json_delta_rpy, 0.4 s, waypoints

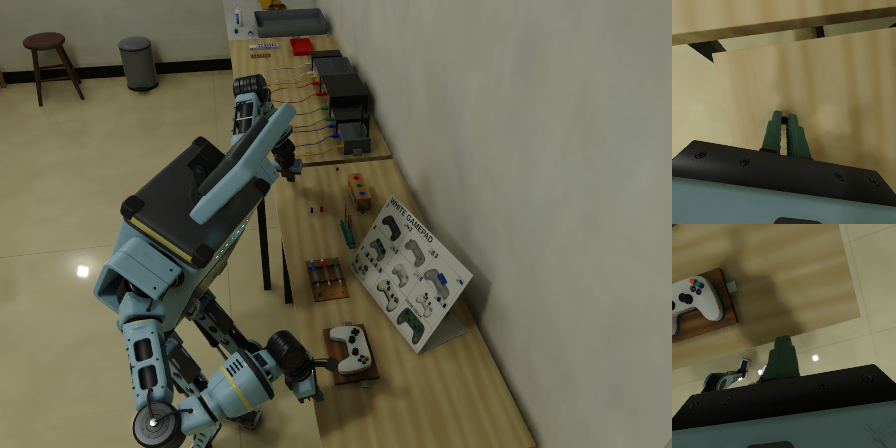R 512 -215 124, 31 17 -93, 49 -87 0, 0. L -21 729 27, -6 39 -92, 98 18 1, 9. Base. Camera 834 -958 1364, -28 72 -64, 93 38 2

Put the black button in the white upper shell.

{"right": {"position": {"x": 0.3, "y": -0.1, "z": -0.2}}, "left": {"position": {"x": 89.1, "y": -111.6, "z": 39.0}, "rotation": {"roll": -0.3, "pitch": -0.2, "yaw": 0.0}, "grip": 0.06}, "base": {"forward": 0.2, "left": -0.1, "turn_left": 0.0}}
